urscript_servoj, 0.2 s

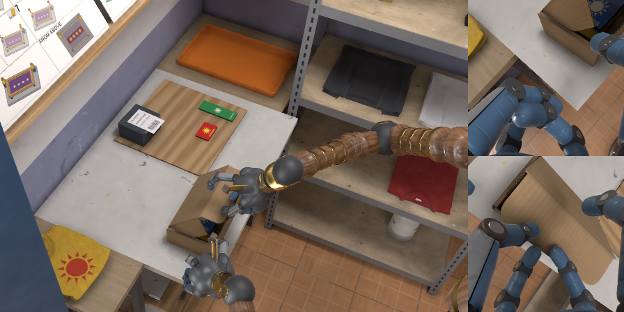R joints 52 48 -92 120 23 -92 149, 688 -137 213, 54 -1 -84, -2 -100 0, 29, tips 0 -26 180, 72 0 179, -2 23 179, -22 -1 177. L joints 61 48 -106 112 25 -50 146, 704 67 143, 60 -41 -68, -24 -91 34, 87, tips 0 85 179, -15 0 152, 0 -22 179, 25 0 113. Torso joints 523. Base. Camera 381 784 1555, 21 -62 -76, -92 -40 7
servoj([0.9018, 0.8415, -1.6076, 2.0889, 0.3948, -1.5988, 2.5944]) # right
rq_move(217) # right
set_thumb([0.000, -0.026, 0.180]) # right
set_index([0.072, 0.000, 0.179]) # right
set_middle([-0.002, 0.023, 0.179]) # right
set_ring([-0.022, -0.001, 0.177]) # right
servoj([1.0665, 0.8429, -1.8532, 1.9528, 0.4425, -0.8724, 2.5513]) # left
rq_move(141) # left
set_thumb([0.000, 0.085, 0.179]) # left
set_index([-0.015, 0.000, 0.152]) # left
set_middle([0.000, -0.022, 0.179]) # left
set_ring([0.025, 0.000, 0.113]) # left
set_torso([0.523])
set_base([0.000, 0.000, 0.0000])

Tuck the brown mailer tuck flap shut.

servoj([0.9022, 0.8407, -1.6095, 2.0870, 0.3936, -1.5967, 2.5939]) # right
rq_move(215) # right
set_index([0.073, 0.000, 0.179]) # right
set_middle([-0.003, 0.023, 0.178]) # right
set_ring([-0.020, -0.002, 0.176]) # right
servoj([0.9422, 0.8819, -1.7428, 1.8630, 0.5994, -0.9794, 2.5949]) # left
set_index([-0.018, 0.000, 0.149]) # left
set_ring([0.026, 0.000, 0.114]) # left
set_base([0.000, 0.000, 0.0003])
